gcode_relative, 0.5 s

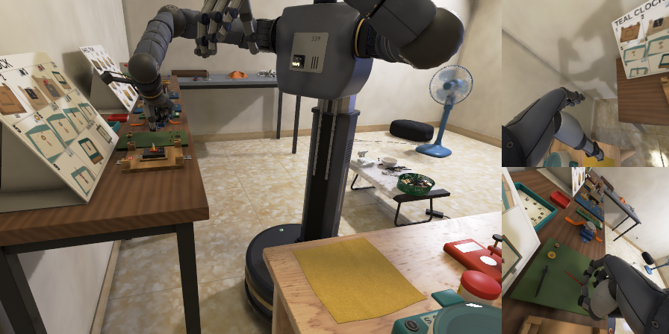R 520 -257 900, 0 0 -100, -68 -73 0, 0, tips 18 37 106, 21 54 109, 7 45 64, -10 43 57, -22 42 52. L 591 156 1153, 0 0 -100, -100 0 0, 96, tips 15 12 123, 21 -106 124, 4 -106 125, -13 -107 122, -28 -104 102. Base. Camera 946 544 1166, -67 -63 -40, -69 72 2

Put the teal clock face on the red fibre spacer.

T1 G91 G1 X-20.0 Y-52.9 Z-13.9 A-0.1 B0.3 C21.1 S0.1
T1 M100 (middle) 0.0 0.0 -0.9
T1 M100 (ring) 0.2 0.2 -2.4
T1 M100 (little) -0.4 0.2 -1.3
